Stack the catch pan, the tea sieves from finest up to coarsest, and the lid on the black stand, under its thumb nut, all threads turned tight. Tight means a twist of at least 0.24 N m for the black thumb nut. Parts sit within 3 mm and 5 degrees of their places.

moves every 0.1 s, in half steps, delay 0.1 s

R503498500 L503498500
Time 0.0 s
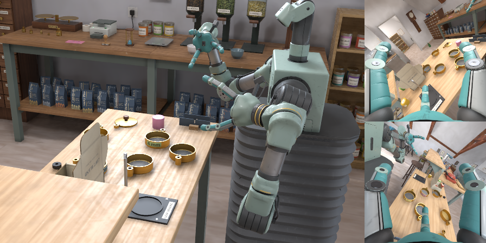C524 R523612681484507402401502516142t500418647i571541647m429541647e562671734 L527614545432507573574505568142t500582647i571459647m429459647e556678501

R503486500
R503466500
R503450500
R503442500
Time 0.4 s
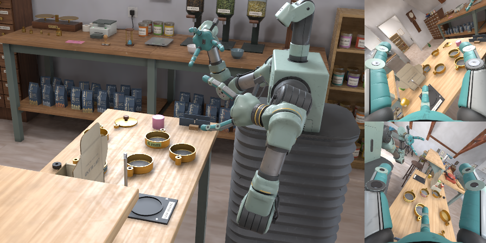C524 R523607681484507402401502516142t500418647i571541647m429541647e559667734 L527614545432507573574504568142t500582647i571459647m429459647e556678501

R503454500
R503472500
hold
hold
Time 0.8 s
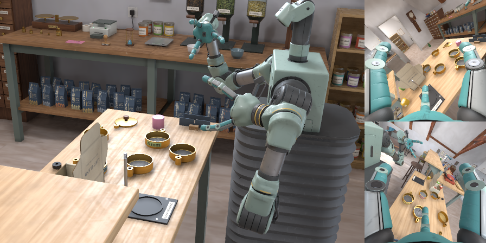C524 R523602681484507402401502516142t500418647i571541647m429541647e557663735 L527614545432507573574504568142t500582647i571459647m429459647e556678501

hold
hold
hold
R506496500
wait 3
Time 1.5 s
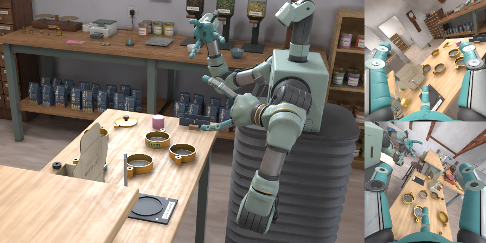C524 R523602681484507402401502516142t500418647i571541647m429541647e557663735 L527614545432507573574504568142t500582647i571459647m429459647e556678501

hold
B500501504
B501503513
B501506527
B502509541
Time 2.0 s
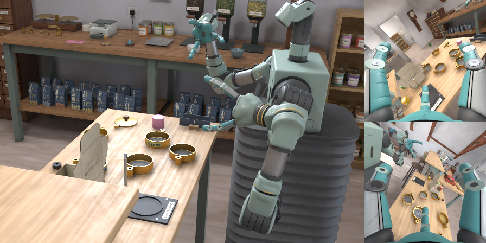C524 R521602677487507401401502513142t500418647i571541647m429541647e552663733 L529614542430507571571505570142t500582647i571459647m429459647e559678498

B502512553
B503514563
B502516571
B503517577
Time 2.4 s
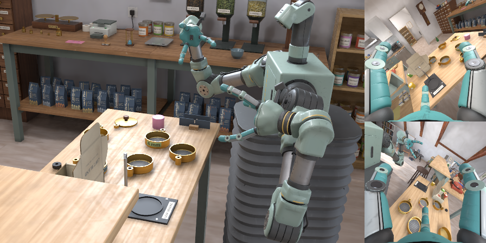C524 R509602656504507400400502496142t500418647i571541647m429541647e531663716 L541614524419507558558504581142t500582647i571459647m429459647e578678486

B503518580
B503518581
B502518578
B502517573
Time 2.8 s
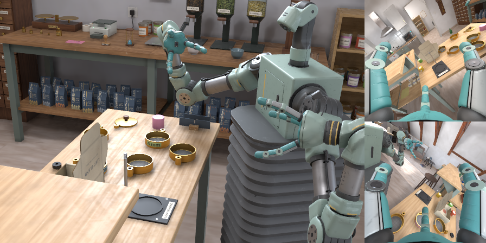C524 R501602625527507404404502473142t500418647i571541647m429541647e509663689 L561614504408507538538504592142t500582647i571459647m429459647e606678476

B502515566
B502512556
B502510544
B502507531
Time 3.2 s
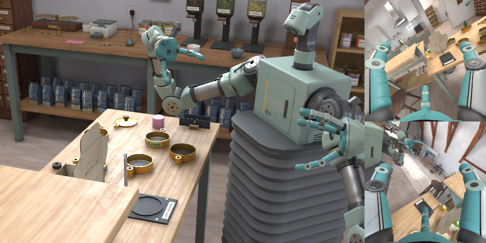C524 R500601602542507410409502458142t500418647i571541647m429541647e497663667 L579614492403507522523504597142t500582647i571459647m429459647e628678473

B501504518
hold
hold
hold
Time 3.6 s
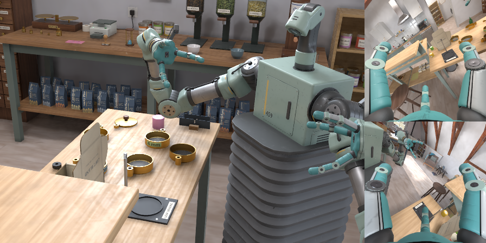C524 R500602598545507411411502455142t500418647i571541647m429541647e495663662 L582614491402507519520504598142t500582647i571459647m429459647e632678472

hold
hold
hold
R497502505507502499500t500505500i496498500m504498500
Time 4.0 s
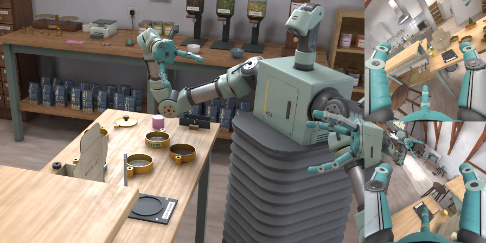C524 R500602598545507411411502455142t500418647i571541647m429541647e495663662 L582614491402507519520504598142t500582647i571459647m429459647e632678472

R489508512514504498500
R475520524529508497500t500504500i496498500m504498500
R465530530541512496500t500503500i497498500m503498500
R452540539554518493500t500503500i497498500m503498500
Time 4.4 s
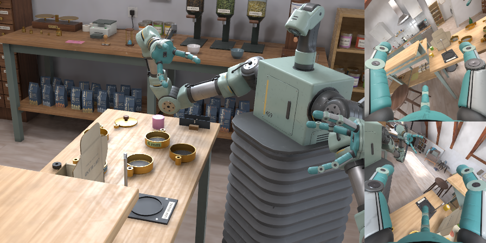C524 R496605601542519411409510459136t500424647i565538647m435538647e494658670 L582614491402507519520504598142t500582647i571459647m429459647e632678472

R444546543563524493500t500503500
R438550545566532494500t500505501i493496502m507496502
R438552545566536497500t500501500i500500499m500500499
R438552545561542498500t500504501i493496501m507496501
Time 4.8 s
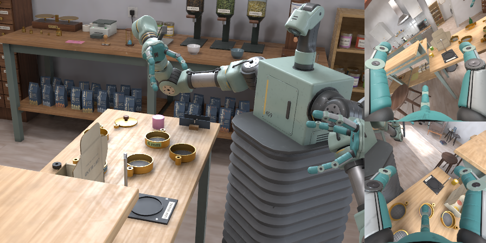C524 R485615609528551419405525482125t500429647i561535648m439535648e496642685 L582614491402507519520505598142t500582647i571459647m429459647e632678472

R440552544558544500500t500498499i502501499m498501499e510436539
R440552544555548503500t500498499
R441552542553550507500i504502499m496502499
R441554542550554510500
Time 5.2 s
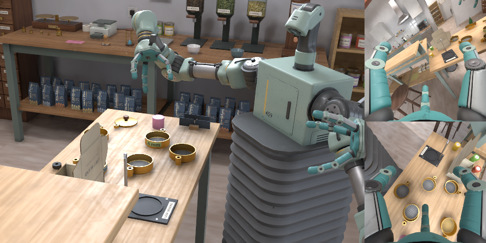C524 R473626617507577437405524519128t500427647i562536647m438536647e498632692 L582614491402507519520504598142t500582647i571459647m429459647e632678472

R441554542547556512500
R440554544543558516500
R441554542538558520500
R441556542535560523500
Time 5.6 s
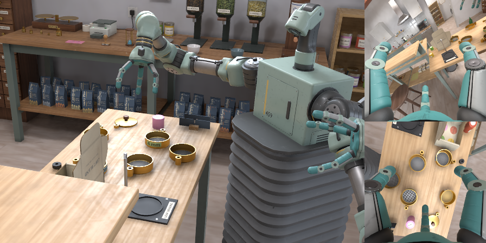C524 R461636625482591462417506555129t500427646i563536647m437536647e499627694 L582614491402507519520505598142t500582647i571459647m429459647e632678472

R441556542531560526500
R437560543525562523500e504496505
R434564546518562518500e505494509
R427570550507566505500e500498500
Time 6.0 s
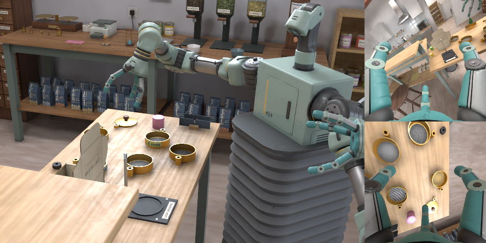C524 R449647633460591488443486581129t500427646i563536647m437536647e500626696 L582614491402507519520505598142t500582647i571459647m429459647e632678473

R421580555494570490500e493506492
R412584560485574473500e482518473
R409594563480576462500e471516457
R416594556483568459500e463514442
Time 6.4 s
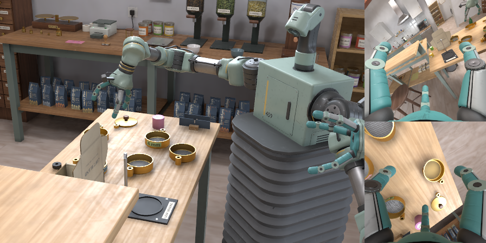C524 R432665645473596499488497599129t500427646i563536647m437536647e498628692 L582614491402507519520505598142t500582647i571459647m429459647e632678472

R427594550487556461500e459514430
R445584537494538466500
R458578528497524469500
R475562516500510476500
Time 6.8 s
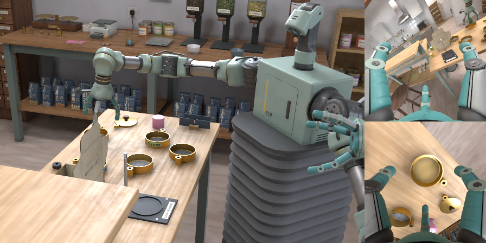C524 R423679651492600500510501599129t500427646i563536647m437536647e491630680 L582614491402507519520505598142t500582647i571459647m429459647e632678473

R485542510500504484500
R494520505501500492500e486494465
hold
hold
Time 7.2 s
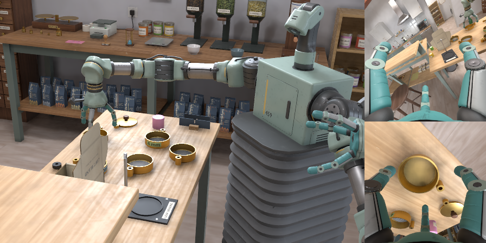C524 R420685652500600500512500599129t500427646i563536647m437536647e488630673 L582614491402507519520504598142t500582647i571459647m429459647e632678472

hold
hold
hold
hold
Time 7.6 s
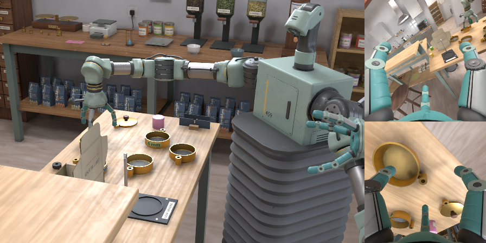C524 R420685652500600500512500599129t500427646i563536647m437536647e488630673 L582614491402507519520505598142t500582647i571459647m429459647e632678472

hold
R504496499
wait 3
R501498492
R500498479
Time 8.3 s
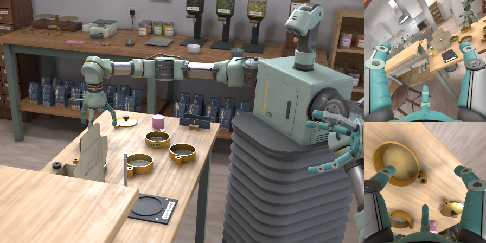C524 R421685652500600500512500599129t500427646i563536647m437536647e488630673 L582614491402507519520505598142t500582647i571459647m429459647e632678472

R496498456
R495496439
R493496427
R493496427
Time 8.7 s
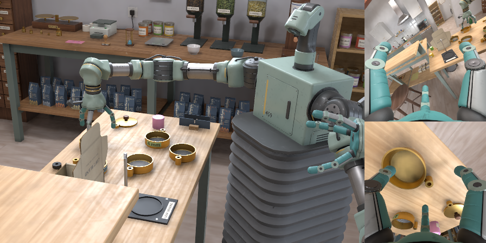C524 R420685644500600500512500599129t500427646i563536647m437536647e486629666 L582614491402507519520505598142t500582647i571459647m429459647e632678472

R495498441
R499496459
R502496480
hold
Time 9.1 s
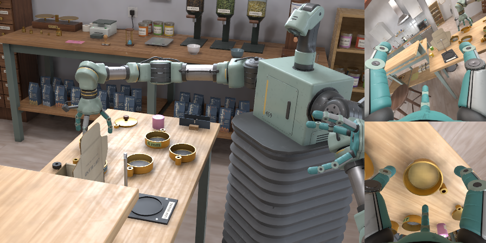C524 R418685634500600500512500599129t500427646i563536647m437536647e484629660 L582614491402507519520504598142t500582647i571459647m429459647e632678472

R503498500
hold
hold
R501504502500498500500t500507500i496498500m504498500
R503510503
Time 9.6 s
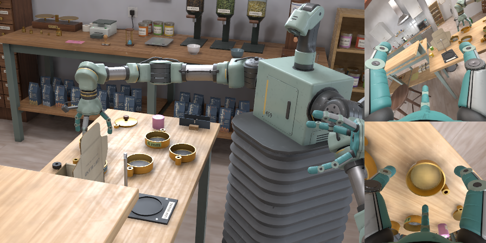C524 R418685633500600500512500599127t500428646i562536647m438536647e484629659 L582614491402507519520505598142t500582647i571459647m429459647e632678472

R503526503i496498500m504498500
R503536503i496498500m504498500
R503538503t500501500i496498500m504498500
R503530500t500501500i496498500m504498500
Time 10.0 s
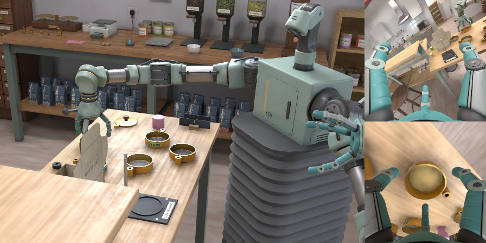C524 R418690634501600500511500599116t500434646i557533647m443533647e484632659 L582614491402507519520505598142t500582647i571459647m429459647e632678472

R503516500t500503500i496498500m504498500
Rt500503500i496497500m504497500
Rt500503500i496497500m504497500
Rt500503500i496497500m504497500
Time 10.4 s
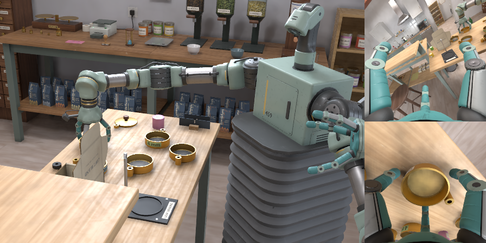C524 R418693634500600500511500599106t500437646i552530647m448530647e484634659 L582614491402507519520504598142t500582647i571459647m429459647e632678472

Rt500503500i496498500m501500500
Rt500504500i496498500
Rt500504500i495498500m499501500
Rt500504500i496498500
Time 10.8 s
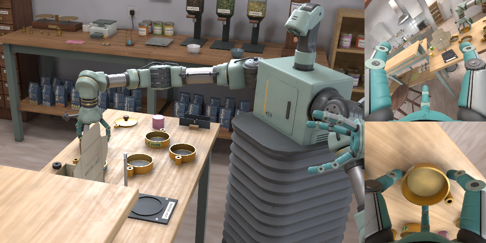C524 R418693634500600500511500599100t500441646i548528647m449530647e484634659 L582614491402507519520504598142t500582647i571459647m429459647e632678472

Rt500503500i499500500
Rt500503500
Rt500503500i501500500
Rt500499500i500499500m501500500
Rt500504500i491495499m509495500
Rt500511500i483490499m517490500
Rt500516499i478487497m522487498
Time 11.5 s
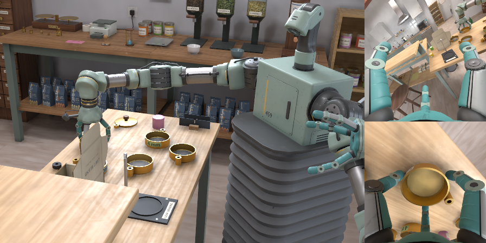C524 R418693634500600500511500599093t500445647i545526647m450529647e484634659 L582614491402507519520504598142t500582647i571459647m429459647e632678472

Rt500516499
Ri480489497
R504496502
R504486502
R503472500
R503442500501498502500
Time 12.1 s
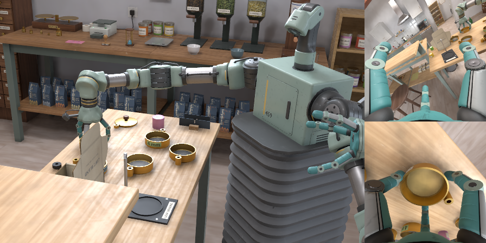C524 R418691634500600500511500599093t500446647i545525647m450529647e484633659 L582614491402507519520504598142t500582647i571459647m429459647e632678472

R506416495
R513388484500492500500
R522374468499486498500
R535370446499478498500
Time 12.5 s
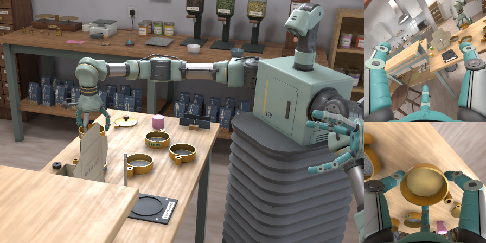C524 R420672630500600500505500600093t500446647i545525647m450529647e484623660 L582614491402507519520505598142t500582647i571459647m429459647e632678472

R547374428499470498500
R555378413499464498500
R558382405499462498500
R561384403499460498500
